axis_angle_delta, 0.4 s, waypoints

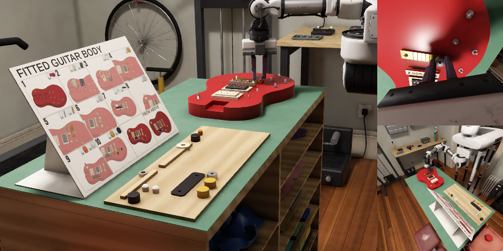R 612 -227 952, 0 0 -100, -92 -38 0, 22. Base. Camera 71 1304 1335, 45 -83 -32, -89 -46 -5

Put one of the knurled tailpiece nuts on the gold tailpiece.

position: 0.1 -0.1 -0.1; rotation: 0.00 0.00 -1.00 49.0; gripper: 1.3
base: 0.0 0.0 0.0
